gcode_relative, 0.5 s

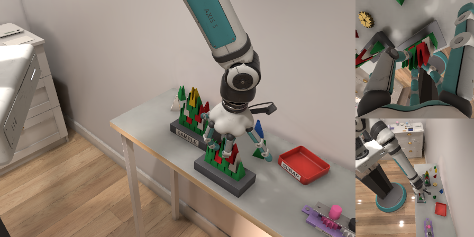R 595 86 122, 1 22 -98, -82 -56 -13, 31, tips 0 -24 147, 108 -35 134, 14 19 147, -14 19 147, -104 -34 137. Base. Camera 351 -503 652, 16 80 -58, 98 -20 -2

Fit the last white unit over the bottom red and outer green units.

G91 G1 X-2.4 Y7.9 Z33.9 A0.0 B-0.3 C1.7 S29.7
M100 (thumb) 0.0 1.1 0.0
M100 (index) 2.4 -0.7 -2.4
M100 (little) -3.6 -1.2 -2.9
